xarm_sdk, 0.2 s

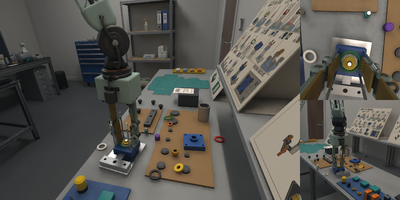R 645 148 866, 0 0 -100, 89 -45 0, 53. Camera 707 -368 1248, 6 91 -42, 99 -9 -5
arm.set_servo_cartesian([645.2, 147.8, 865.7, 179.9, -0.1, 63.4])
arm.set_gripper_position(255)

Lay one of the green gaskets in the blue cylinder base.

arm.set_servo_cartesian([644.7, 146.8, 863.7, 179.9, -0.2, 63.4])
arm.set_gripper_position(327)
